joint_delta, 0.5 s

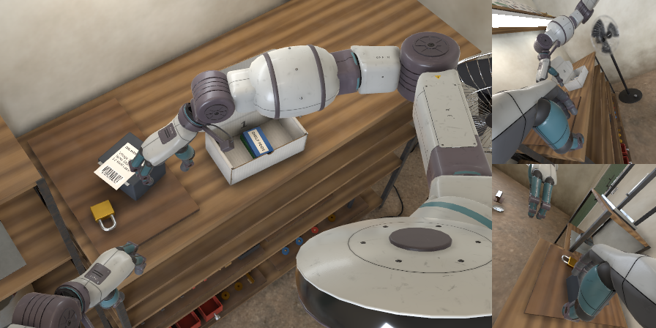R joints 89 50 -88 109 80 -48 -11, 648 -94 994, 8 -5 -100, 38 93 -1, 67, tips 21 14 153, 29 102 155, 6 101 155. L joints 90 71 -100 129 89 -24 -22, 490 135 993, 10 -24 -97, -33 91 -26, 45, tips 22 -26 153, 30 -90 155, 6 -91 154. Torso joints 539. Base. Camera 26 310 2158, 37 -40 -84, -68 -74 5

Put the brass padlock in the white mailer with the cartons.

R502347493425382487647499t500500500m500500500 L500500500500500501500501t499500500m500500500 B500500500
